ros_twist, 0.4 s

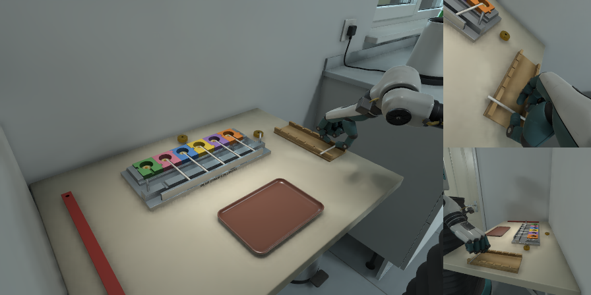R 366 -356 25, 0 0 -100, 92 -38 0, 7, tips 18 31 106, 18 63 108, 6 43 74, -10 40 66, -22 39 59. Base. Camera 317 377 425, 40 -75 -53, -87 -49 2

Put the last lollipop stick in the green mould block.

twist: {linear: {x: 0.005, y: 0.001, z: -0.001}, angular: {x: 0.00, y: 0.00, z: 0.00}}
gripper: {position: 0.007}
thumb: {thumb_x: 0.000, thumb_y: 0.000, thumb_z: 0.000}
index: {index_x: 0.000, index_y: 0.000, index_z: 0.000}
middle: {middle_x: 0.000, middle_y: 0.000, middle_z: 0.000}
ring: {ring_x: 0.000, ring_y: 0.000, ring_z: 0.000}
little: {little_x: 0.000, little_y: 0.000, little_z: 0.000}
cmd_vel: {linear: {x: 0.000, y: 0.000}, angular: {z: 0.000}}
